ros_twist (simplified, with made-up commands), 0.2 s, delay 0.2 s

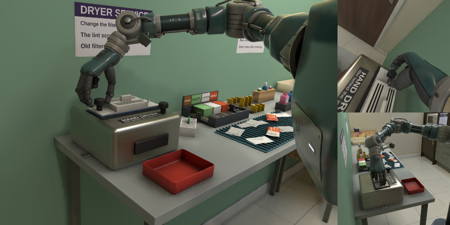R 543 -319 155, -2 0 -100, 61 79 -1, 37, tips 15 21 124, 24 73 125, 6 73 126, -10 40 66, -21 39 59. Base. Camera 221 382 372, 17 -94 -30, -98 -20 8

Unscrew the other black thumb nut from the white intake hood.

twist: {linear: {x: -0.005, y: 0.003, z: 0.001}, angular: {x: 0.03, y: 0.00, z: 0.03}}
gripper: {position: 0.037}
thumb: {thumb_x: 0.000, thumb_y: 0.000, thumb_z: 0.000}
index: {index_x: 0.000, index_y: 0.000, index_z: 0.000}
middle: {middle_x: 0.000, middle_y: 0.000, middle_z: 0.000}
ring: {ring_x: 0.000, ring_y: 0.000, ring_z: 0.000}
little: {little_x: 0.000, little_y: 0.000, little_z: 0.000}
cmd_vel: {linear: {x: 0.000, y: 0.000}, angular: {z: 0.00}}
